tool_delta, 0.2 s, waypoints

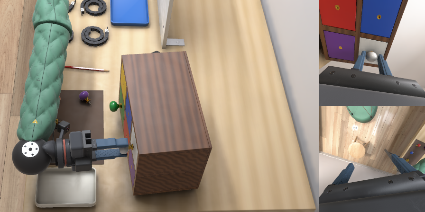R -582 822 759, 0 100 0, 79 0 61, 110. L 22 1056 665, 99 0 17, 1 -100 -4, 36. Camera 1222, 8 80 60, 99 -10 0

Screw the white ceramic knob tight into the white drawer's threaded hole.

R500500499500500500500 L500500499500500404500
